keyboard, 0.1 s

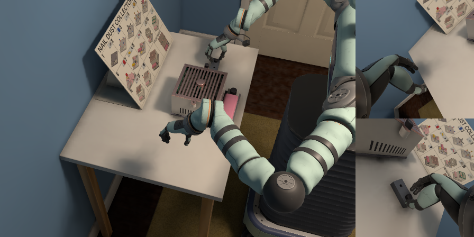R 165 1128 1214, 0 100 0, -99 0 -12, 24, tips 13 21 104, 20 58 105, 5 57 105. L 5 997 704, 1 100 0, 97 -1 -26, 45, tips 13 -11 105, 20 -68 106, 6 -68 105. Base. Camera 1166, 1 78 62, 100 -1 0

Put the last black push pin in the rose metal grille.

R> f1 x1
